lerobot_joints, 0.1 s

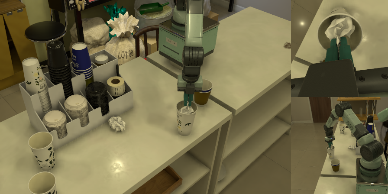R joints 47 47 1 91 -1 42 -1, 372 -416 161, 0 0 -100, -70 -71 0, 6. Camera 1023 -1235 1032, -58 52 -63, 67 74 0
{"j1.pos": 46.6, "j2.pos": 47.1, "j3.pos": 0.9, "j4.pos": 91.2, "j5.pos": -1.2, "j6.pos": 41.9, "j7.pos": -0.5, "grip.pos": 7}

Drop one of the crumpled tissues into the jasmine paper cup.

{"j1.pos": 46.7, "j2.pos": 52.0, "j3.pos": 0.7, "j4.pos": 89.4, "j5.pos": -1.2, "j6.pos": 38.7, "j7.pos": -0.8, "grip.pos": 7}
